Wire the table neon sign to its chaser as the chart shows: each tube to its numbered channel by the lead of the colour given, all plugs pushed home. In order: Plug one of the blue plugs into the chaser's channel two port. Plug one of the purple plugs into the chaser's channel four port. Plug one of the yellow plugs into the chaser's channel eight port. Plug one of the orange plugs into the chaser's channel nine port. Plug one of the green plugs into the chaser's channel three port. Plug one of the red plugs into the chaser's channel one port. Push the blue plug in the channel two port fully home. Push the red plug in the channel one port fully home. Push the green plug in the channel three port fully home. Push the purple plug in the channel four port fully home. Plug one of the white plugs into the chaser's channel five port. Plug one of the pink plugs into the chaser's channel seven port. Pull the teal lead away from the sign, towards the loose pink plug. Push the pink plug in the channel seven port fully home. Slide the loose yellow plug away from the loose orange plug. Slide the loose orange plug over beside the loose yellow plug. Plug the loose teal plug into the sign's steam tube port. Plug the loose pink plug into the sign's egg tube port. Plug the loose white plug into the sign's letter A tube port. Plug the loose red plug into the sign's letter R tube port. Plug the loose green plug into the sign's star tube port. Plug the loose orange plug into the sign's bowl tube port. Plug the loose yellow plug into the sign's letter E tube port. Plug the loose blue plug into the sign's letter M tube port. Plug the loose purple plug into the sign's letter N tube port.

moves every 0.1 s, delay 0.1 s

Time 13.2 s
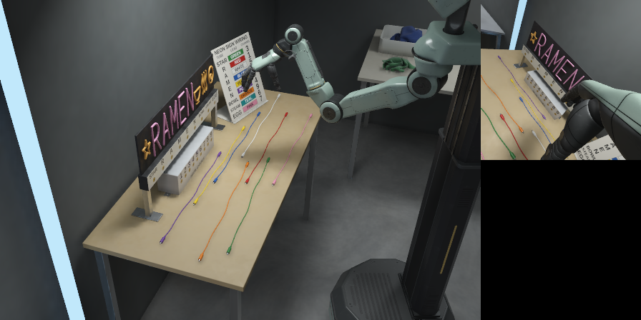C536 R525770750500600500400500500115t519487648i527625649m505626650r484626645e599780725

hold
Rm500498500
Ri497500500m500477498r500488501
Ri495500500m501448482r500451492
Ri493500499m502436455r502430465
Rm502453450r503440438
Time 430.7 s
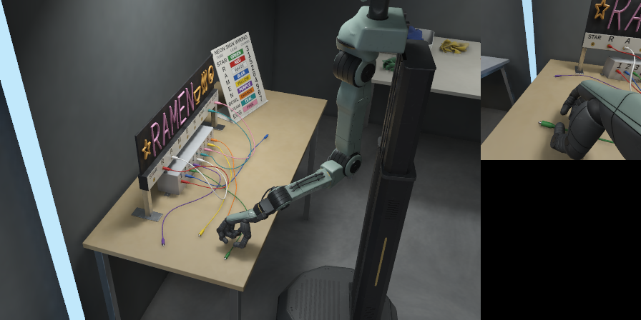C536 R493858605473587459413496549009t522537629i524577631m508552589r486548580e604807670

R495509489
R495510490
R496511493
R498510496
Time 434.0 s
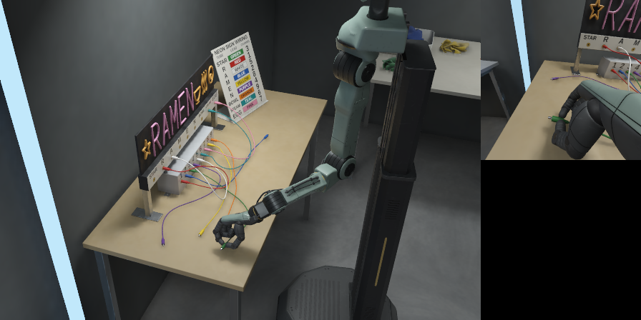C536 R487855604468587463420497560000t522541628i525566631m508554577r486551569e598807665

R479481522501518500500t501505498i501495498m500500499r500500499
R478483524501518500500t501506498
R477483524501519499500t501507497i501494497r500501498
R477483524501519499500m500500499
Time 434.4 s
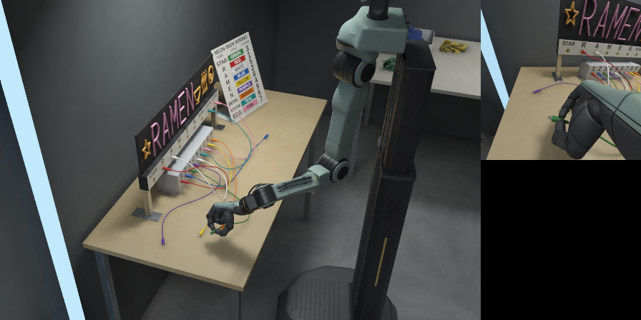C536 R477846614460588473439497579000t523542628i525566631m508554577r486551568e591807660

R476483524501519500500
R476483524501519500500t501508497i501493497
R477483524501519500500
R477482524501519499500
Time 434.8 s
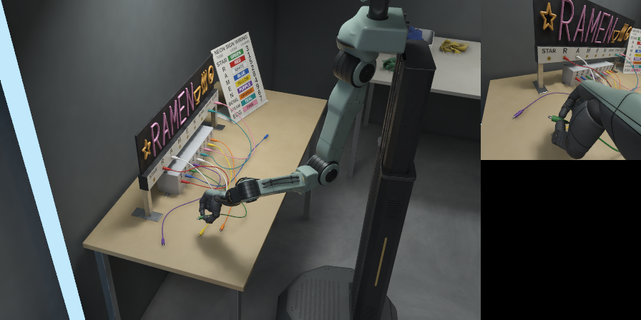C536 R467839625455588486464497593000t523542628i525566631m508554576r486552567e580805653

R477482524501519499500
R476483524500518500500
R477484523500518500500
R478483522501518499500t500507497i501494497
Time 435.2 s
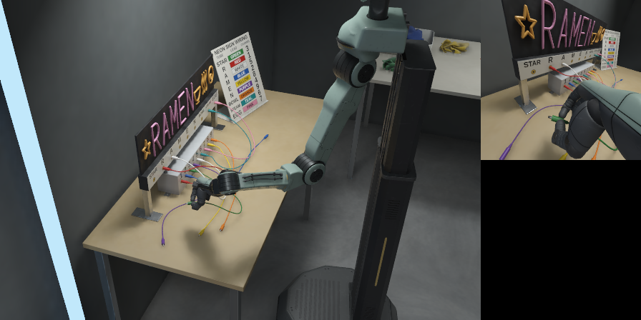C536 R457832636453588499492497600000t523542629i525566631m508554576r486552567e566800648

R479483521501517499500t501508496i502493496
R479484521500516499500
R479484521500516499500t501507497i501494497
R479485521500516500500t500506497
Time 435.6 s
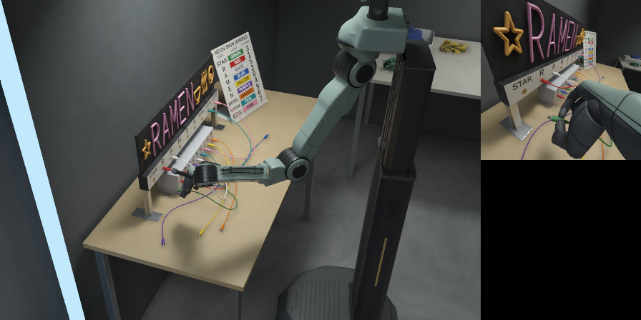C536 R447824646456589511518497598000t523542629i526566631m508554576r486552567e550792644

R479491519500514500500t500505497i500495497
R479498516500511499500t501506497
R482504512500506500500i501495498
R485509508500503500500
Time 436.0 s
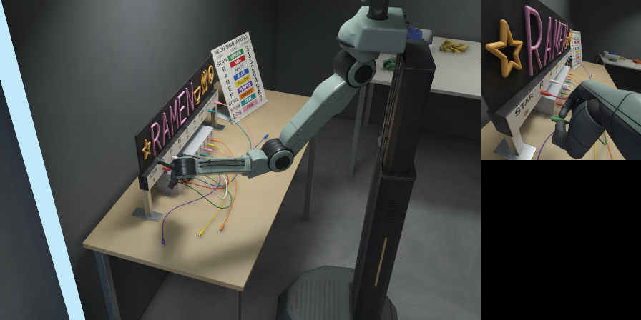C536 R438822654459589519537497593000t523542629i525566631m508554576r486552567e536781643

R490509505t501507497i501494497
R494506502t501508496i501493496
R498504501t501507497i501494497
Rt501504498i501496498
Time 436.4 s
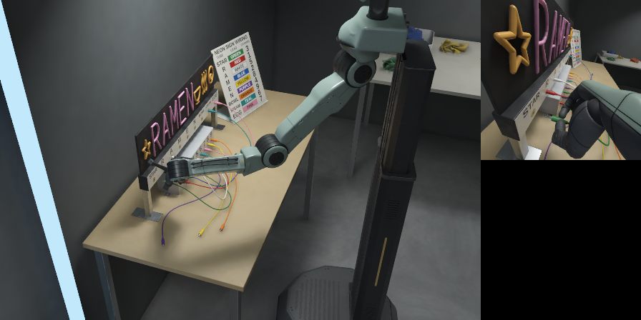C536 R434825656459589520538497592000t523542629i525566631m508554576r486552567e530777643

Rm500500501r500499501
Rm500500502
Rr500499502
R499500500t500504498
R497500501
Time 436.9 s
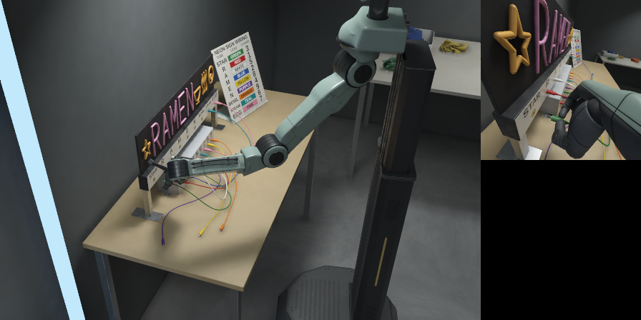C536 R434825656459589520538497592000t523542629i525566631m508554577r486551568e530777643

R494500502
R490500503500500499500
R487500504
R487500505499499499500
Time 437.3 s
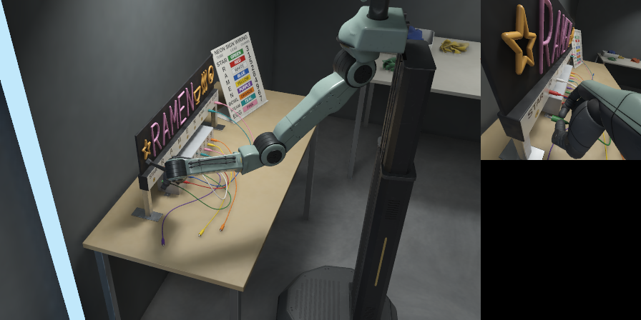C536 R431826657460589520538496592000t523542629i525566631m508554578r486551569e528774643

R489500504
R492499503
R495499502
R496500501500500500500m500499501
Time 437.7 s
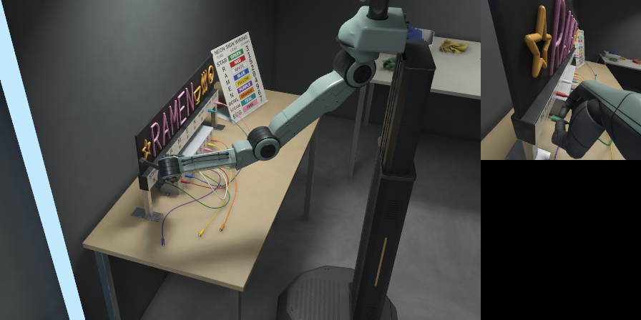C536 R426826659461590519537497593000t523542629i525566631m508554578r486551569e523768643

R497500501
Rt501504498
Rt501505498m500501499
Rt502506498i501495497m500501498r500501499
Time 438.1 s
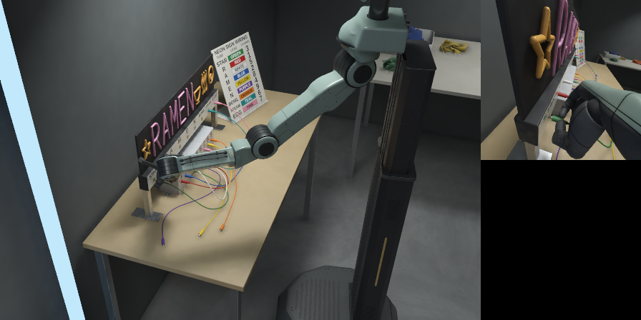C536 R425826659461590519537497593000t522542628i525566632m508553579r486551569e522767643

Rt502506497i501494496
Rt502509496i501491495
R499499500t503515492i503486491m500500501r500499500
R498499500t503520489i504482488
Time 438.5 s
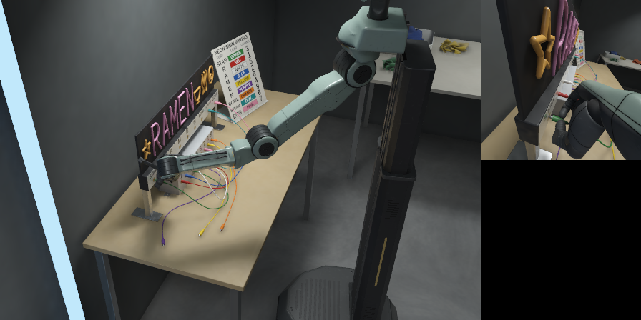C536 R425826659461590519537497593000t522542628i525566631m508554577r486552568e522767643

R498498500m500500499r500500499
R497497500i504481488
R495498500
R494498501500500500500
